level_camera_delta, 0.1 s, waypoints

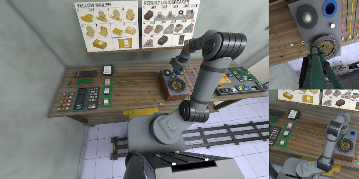R 325 610 492, 0 100 0, 85 0 53, 16. Base. Camera 1616, 0 85 53, 100 0 0

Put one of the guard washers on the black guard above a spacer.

R500504500500500500494 B500499500
